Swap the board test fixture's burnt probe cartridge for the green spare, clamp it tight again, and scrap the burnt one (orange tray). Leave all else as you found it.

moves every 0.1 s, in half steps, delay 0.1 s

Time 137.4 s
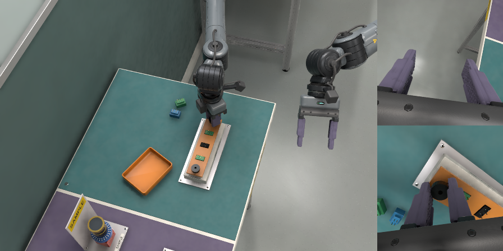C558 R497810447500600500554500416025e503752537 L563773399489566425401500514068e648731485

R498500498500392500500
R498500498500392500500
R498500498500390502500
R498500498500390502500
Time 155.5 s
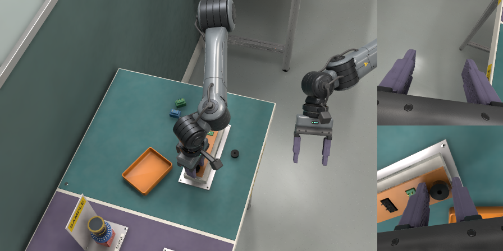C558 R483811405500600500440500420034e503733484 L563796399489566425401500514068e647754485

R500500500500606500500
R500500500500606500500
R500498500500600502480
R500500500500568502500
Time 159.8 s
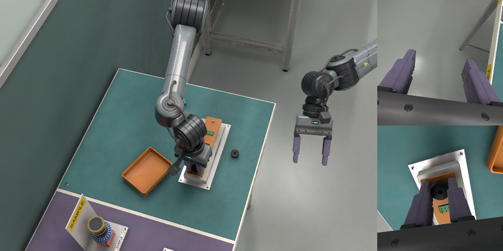C558 R483811405500600500405500532025e484732485 L563796399489566425401500514068e648754485

R500498500500430500500
R500498498500466500500
R500498498500488500500
R500500500500504500500
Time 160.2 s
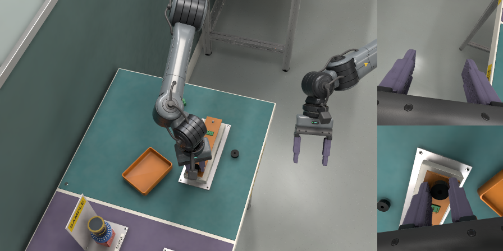C558 R483811405500600500402500479034e483728483 L563796399489566425401500514068e648754485

R500500500500546500500
R500500500500586500500
R500500500500604500500e503534516
R500502502500606500500
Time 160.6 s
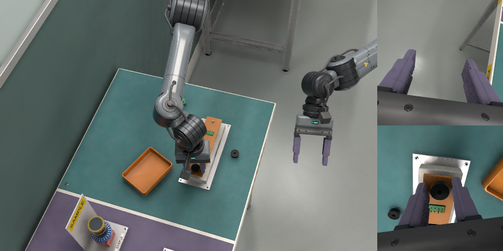C558 R483810405500600500401500511035e483730484 L563796399489566425401500514068e648754485

R500502502500608500500
R500500500500608502500
R500500500500606502500
R500500500500606500500
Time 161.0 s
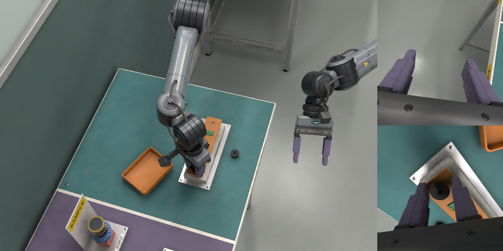C558 R482811405500600500441500581035e485738488 L563796399489566425401500514068e648755485

R500500500500606500500
R500500500500606500500
R502502500500606500500
R500502500500606502500
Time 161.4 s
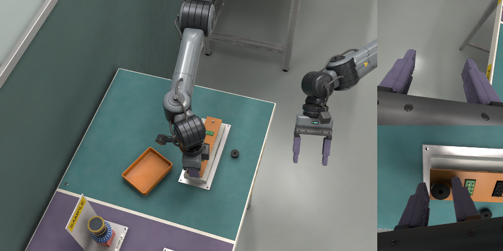C558 R482810405500600500508500600035e489744492 L563796399489566425401500514068e647755485

R500500500500606502500
R500498498500606500500
R500500500500606500500
R500500500500606502500
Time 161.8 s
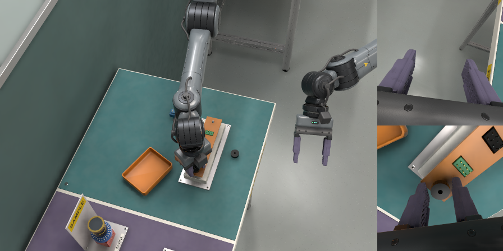C558 R483811405500600500585499553035e493748494 L563796399489566425401500514068e647755485

R500500500500606502500
R500500500500606500500
R500500498500606500500e519484487
R500500498500604502500
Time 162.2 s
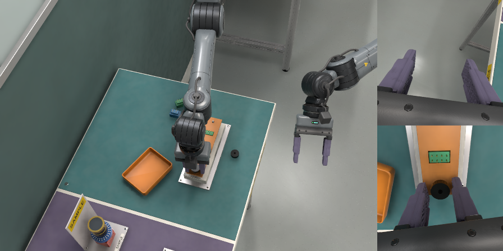C558 R483811405500600500596500473035e496748494 L563796399489566425401500514068e648755485

R500498500500606502500
R500500502500606500500
R500500500500606500500
R500500498500606502500
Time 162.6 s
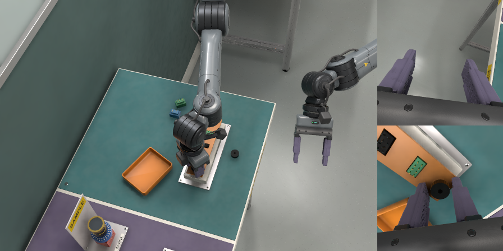C558 R483811405500600500546500411035e500743490 L563796399489566425401500514068e648754485

R500498498500606502500
R500500500500606500500
R500500500500606500500
R500498500500606500500
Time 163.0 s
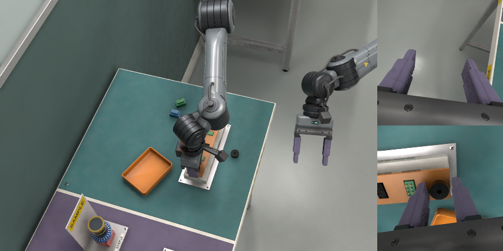C558 R482811405500600500467500406035e503736485 L563796399489566425401500514068e648754485

R500498500500606500500
R500500500500606500500
R500500500500606500500
R500500500500600500479
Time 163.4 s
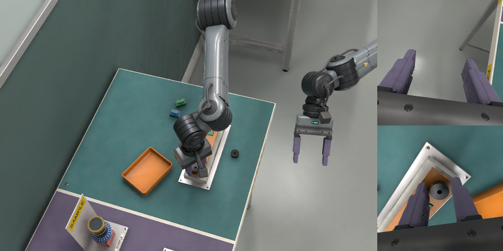C558 R482811405500600500408500460035e503728481 L563796399489566425401500514068e648754485

R500500500500568500500
R500500500500534500500
R500500500500512500500
hold
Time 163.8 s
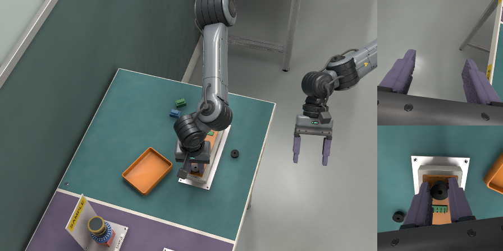C558 R483811405500600500401500512025e502725479 L563796399489566425401500514068e648754485

hold
hold
hold
R498498500500456500500
R498498500500410500500e505520508
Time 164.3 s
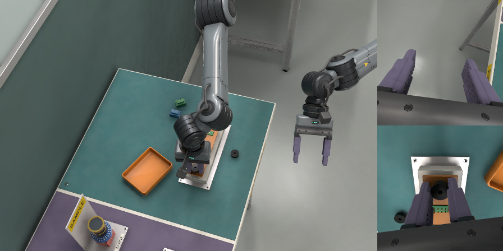C558 R483811405500600500400500509025e502725479 L563796399489566425401500514068e648754485

R498498500500394500500
R498498500500392500500
R498498500500392500500
R498498500500394500500
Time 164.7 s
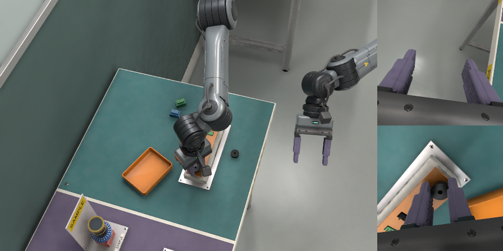C558 R483811405500600500425500434025e503729481 L563796399489566425401500514068e648754485

R498498500500394500500e497536520
R498498498500392500500
R498498498500392502500
R498498498500394502500
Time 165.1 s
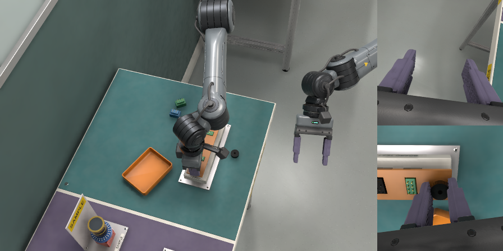C558 R483811405500600500497500400025e502736485 L563796399489566425401500514068e647754485

R498498498500392500500
R498498498500392500500
R498498498500394500500
R498498498500394500500
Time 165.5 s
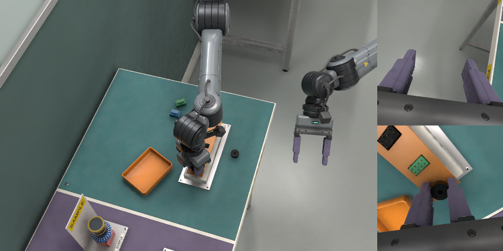C558 R483811405500600500571500430025e500743490 L563796399489566425401500514068e647754485

R498498498500392500500
R498498498500392500500
R498498498500394500500
R498498498500394500500
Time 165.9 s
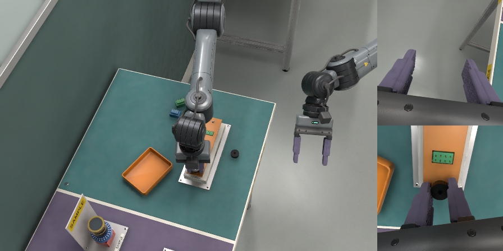C558 R483811405500600501600500505025e496747493 L563796399489566425401500514068e647754485

R500498498500392500500
R500498498500392500500
R500498498500394500500
R500498498500394500500
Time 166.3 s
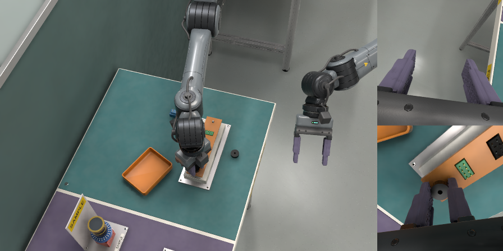C558 R483811405500600501564500576024e493748494 L563796399489566425401500514068e648754485

R500498498500394500500
R500498498500394500500
R500498498500392500500
R500498498500392500500
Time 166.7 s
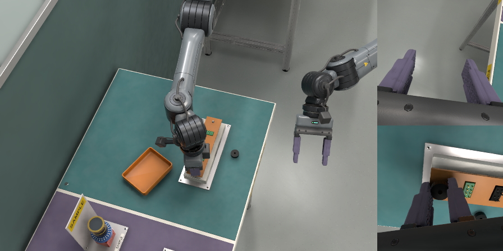C558 R483811405500600500488500599024e489744492 L563796399489566425401500514068e648754485

R500498498500392500500e481468481
R500498498500394500500
R500498498500394500500
R500498500500394500500
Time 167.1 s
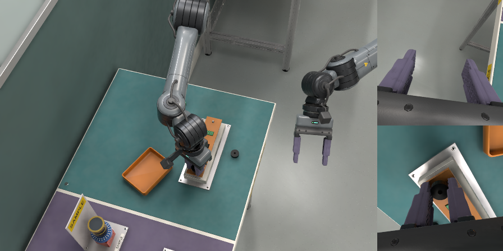C558 R483810405500600500419500559024e485737488 L563796399489566425401500514068e648755485

R500498500500394500500e495466484
R500498500502400500510
R500498500502430500500
R500498500500466500500
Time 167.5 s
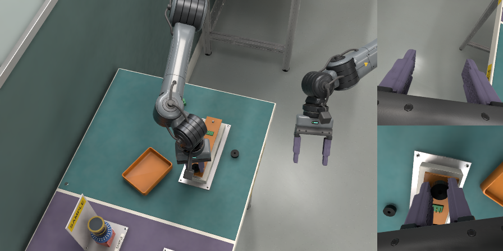C558 R483810405500600500401500487024e483729484 L563796399489566425401500514068e648754485

R500498500500488500500
R498498500500504500500
R500500498500546500500e502516506
R500500500500586500500
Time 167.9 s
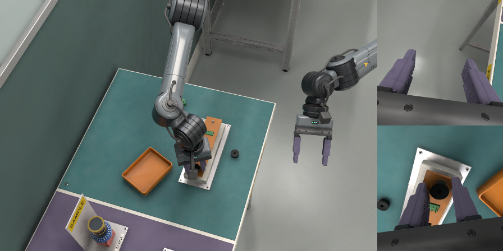C558 R482810405500600500401500484034e483728483 L563796399489566425401500514068e647754485

R502502502500604500500
R500500500500608500500
R500500500500608500500e513536519
R500500500500606500500
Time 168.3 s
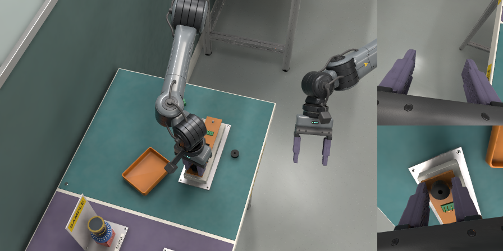C558 R482810405500600500419500559034e484734486 L563796399489566425401500514068e648755485

R500502502500606500500
R500502500500606500500
R500500500500606502500
R500500500500606502500
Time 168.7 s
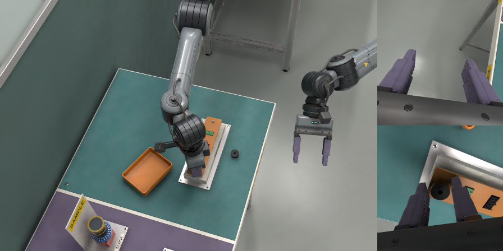C558 R482810405500600500488500599034e487742491 L563796399489566425401500514068e647754485

R502500500500606500500
R500500500500606500500
R500500498500606500500
R500502500500606502500
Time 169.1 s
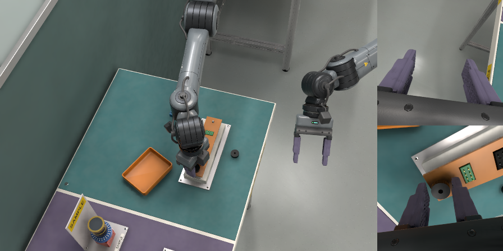C558 R483810405500600500565500576034e492747494 L563796399489566425401500514068e647754485

R500500500500606502500
R500500500500606500500
R500500500500606500500
R500500500500606502500
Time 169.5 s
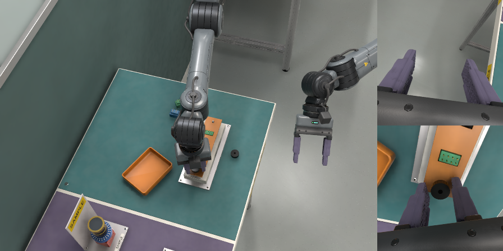C558 R483810405500600500600500504034e495748494 L563796399489566425401500514068e647754485

R500500498500606502500
R500500498500606500500
R500498500500606500500
R500500502500606500500e520472477
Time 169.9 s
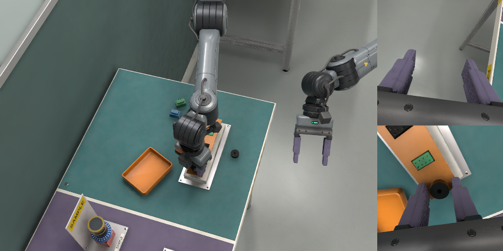C558 R483810405500600500571500430034e498746492 L563796399489566425401500514068e647754485

R500500500500606500500
R500498498500606502500
R500498500502606502500
R500500500500606500500
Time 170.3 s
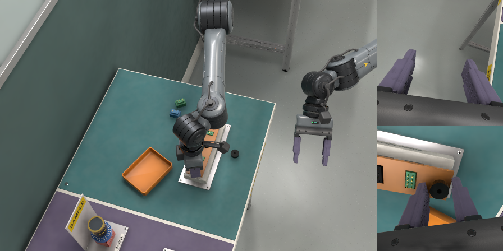C558 R483810405500600500497500400034e502739487 L563796399489566425401500514068e647754485

R500500500500606500500
R500500500500604500500
R500498500500606500500e499474486
R500500500500606500500
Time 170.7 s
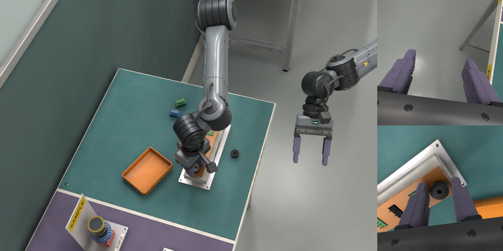C558 R482810405500600500425500434034e503731482 L563796399489566425401500514068e648754485

R500500500500606500500
R500500500500600500480
R500500500500570500500
R500500500502534500500
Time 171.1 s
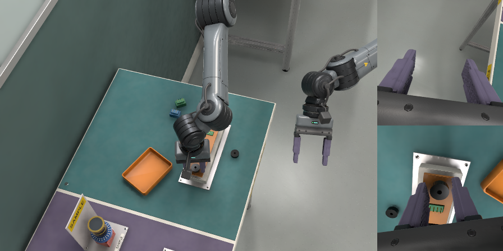C558 R483810405500600500400500504034e502725480 L563796399489566425401500514068e648754485

R500498500500512500500
hold
hold
hold
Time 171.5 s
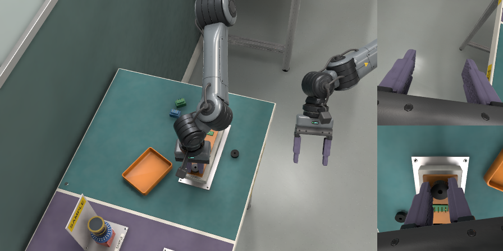C558 R483810405500600500401500513024e502725479 L563796399489566425401500514068e648754485

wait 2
R500502500502454502500
R500500500502408502500e505518508
R498500500500392500500
R498500500500390500500
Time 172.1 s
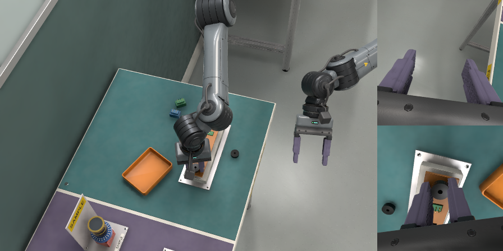C558 R483810405500600500402500480024e503726480 L563796399489566425401500514068e647754485

R498500500500392500500
R498500500500392500500
R498500500500392500500
R498500500500392500500
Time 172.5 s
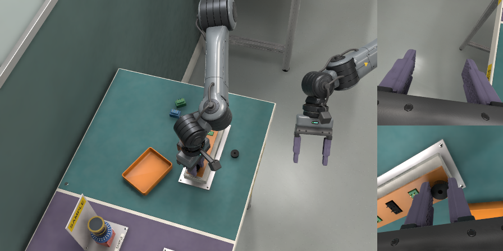C558 R483810405500600500449500414024e503732483 L563796399489566425401500514068e647754485

R498500500500392500500
R498500498500390500500
R498500498500390500500
R498500498500392500500
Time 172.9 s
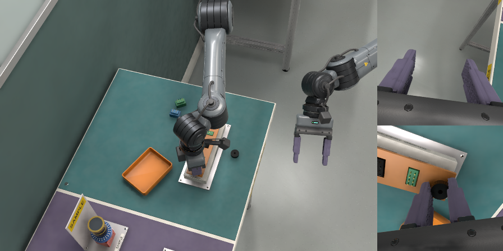C558 R483810405500600500529500404024e502740487 L563796399489566425401500514068e647754485

R498500498500392500500
R498500498500392500500
R498500498500392500500
R498500498500392500500
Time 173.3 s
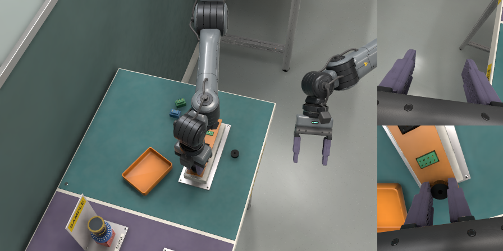C558 R483810405500600500590500457024e498746492 L563796399489566425401500514068e647754485

R498500498500392500500
R498500498500392500500
R500500498500390500500
R500500498500392500500
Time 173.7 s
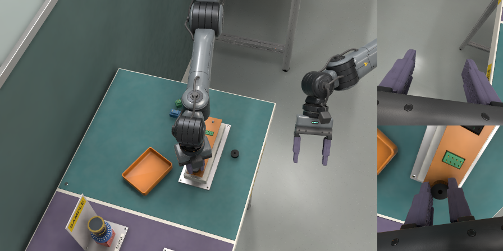C558 R483810405500600500593500538024e495748494 L563796399489566425401500514068e647754485

R500500498500392500500
R500500498500392500500
R500500498500392500500
R500500498500392500500
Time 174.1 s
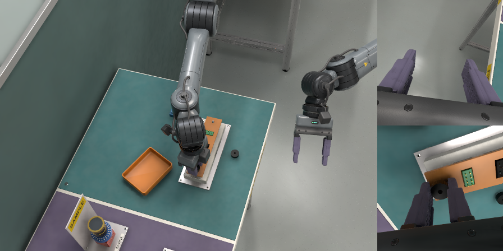C558 R482810405500600500534500594024e491747494 L563796399489566425401500514068e647754485

R500500498500392500500
R500500498500392500500
R500498498500390500500
R500498500500390500500e483464479
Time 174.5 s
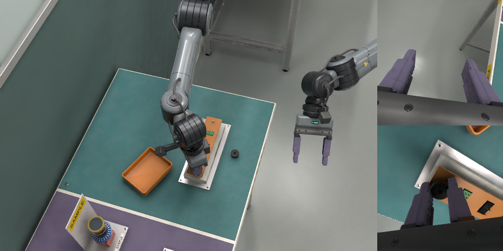C558 R482810405500600500454500589024e487740490 L563796399489566425401500514068e648754485

R500498500502392500500
R500498500502394500500
R500496500500392498500e493470486
R500498500500400498500
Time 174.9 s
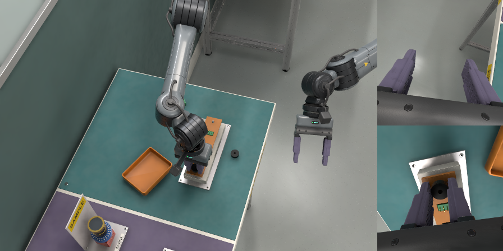C558 R483810405499600500403499525024e484732485 L563796399489566425401500514068e648754485

R500498500500438500500
R500498500500480500500
hold
hold
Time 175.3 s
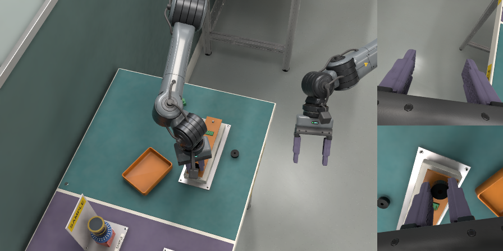C558 R483809405500600500403500477024e483728484 L563796399489566425401500514068e648754485

hold
R506476500500504500500
R518456501500514500500
R550464503500542500500
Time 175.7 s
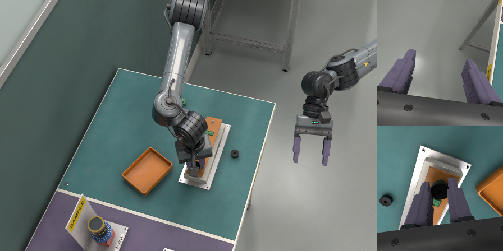C558 R484806405500600500402500480024e483728484 L563796399489566425401500514068e647754485

R584486510500568500500
R597508512502576500500e553548516
R589526512502572500500e553546518
R560552508500550500500
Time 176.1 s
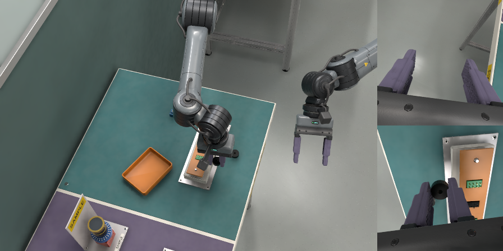C558 R501804407500600501404500528024e491735485 L563796399489566425401500514068e647754485

R528572502498524500500
R508576501
R500566500498502500500
R498544498
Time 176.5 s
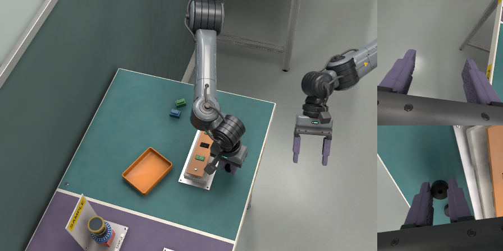C558 R507819408500600501411500545024e495739488 L563796399489566425401500514068e647754485

R498526498500500500516
R498512498
hold
hold
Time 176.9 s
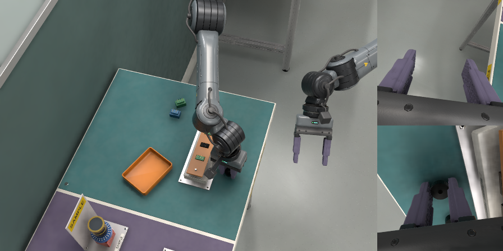C558 R507824407500600501411500545033e496738487 L563796399489566425401500514068e647754485

hold
hold
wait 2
R500476500
R500448500
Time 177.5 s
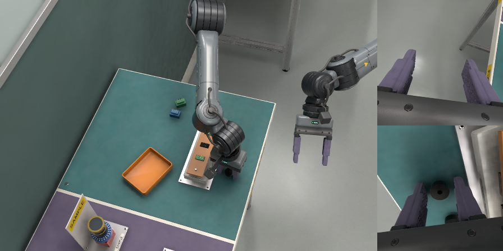C558 R507824407500600501411500545040e496738487 L563796399489566425401500514068e648754485

R498422500
R492410503498498500508e500510506 L496500502
R465420510490496503500e497530522 L479500509500502500500
R434444522484496505500e499554542 L457498517
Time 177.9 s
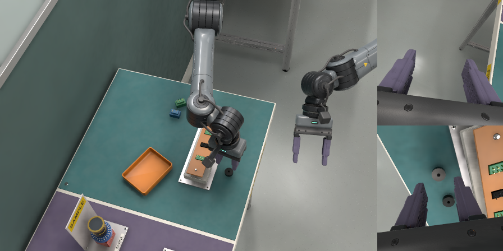C558 R506806408500600498410501544040e495740488 L562796399489566425401500514068e647754485

R410468530482496507500e498568558 L432498528500504500500
R402484534479496509500e490572567 L418498533500506500500
R400490533477494511500e477566575 L412498534500506500500
R400490533475494510500e465558576 L410498534500506500500
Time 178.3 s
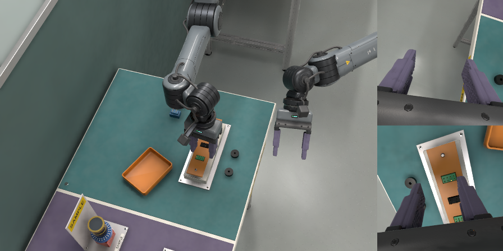C558 R486799414494598482409502541048e494754500 L547796405486566426402500518068e639754483

R400490533475494510500e455546577 L408496534500506500500
R400490531477494511500e441534576 L407496536500506500500
R402488532477496511500e425522575 L409496536500506500500
R402488532475496510500e408510580 L410498534500508500500
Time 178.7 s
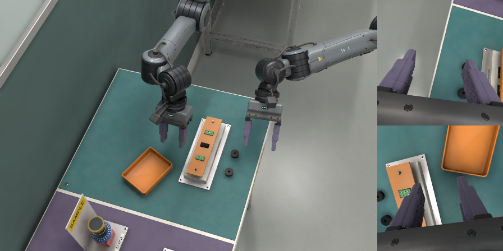C558 R464797421488592464407502537048e484764517 L527795413483566426403500523068e625753480

R406488530475494510500e402500588 L410498534502508500500
R412488528477494511500 L409498536502506500500
R430490523483496509500 L409496536500506500500
R451492517488498505500 L412498534498506500500
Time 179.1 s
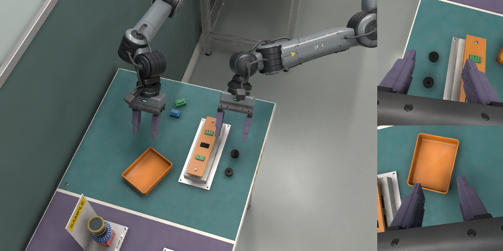C558 R444794428482584448406500533048e464765535 L506794421479566428404500528068e608752481

R476496506 L422512529500506500500
L436528526500506502500
L465536516
R502500500 L490536505
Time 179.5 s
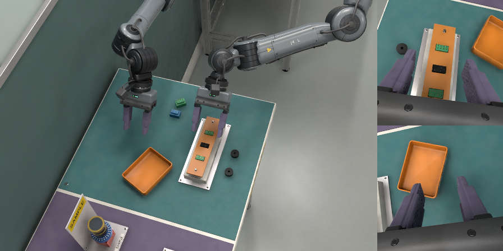C558 R439794430481581445405500532048e459763542 L491798428476565428405500532068e593749484

L500524500
hold
hold
hold
L499516492
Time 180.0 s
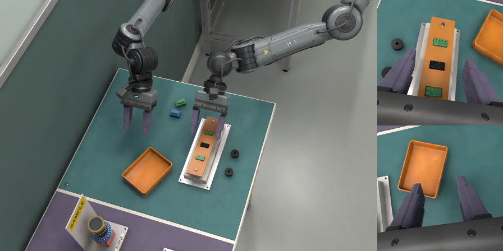C558 R439793430481581445405500533048e459763542 L490802428476565428405500532068e590749486

L497532486
L495538484
L495538484
L497532488
